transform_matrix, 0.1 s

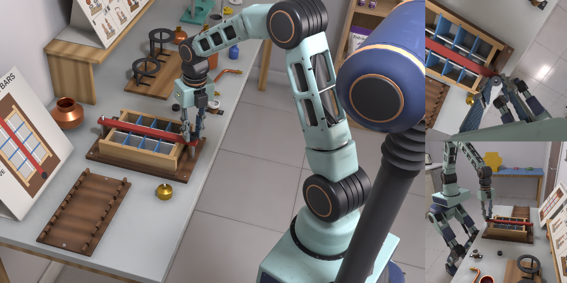R 503 -116 873, 0 0 -100, -42 -91 0, 26. Base. Camera -145 747 1807, 41 -62 -67, -80 -60 6
matrix: 0.907 -0.422 0.004 0.503 -0.422 -0.907 -0.003 -0.116 0.005 0.001 -1.000 0.873; gripper: 0.026
base: 0.000 0.000 0.000

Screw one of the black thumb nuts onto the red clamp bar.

matrix: 0.598 -0.801 0.002 0.503 -0.801 -0.598 -0.004 -0.118 0.005 0.001 -1.000 0.872; gripper: 0.000
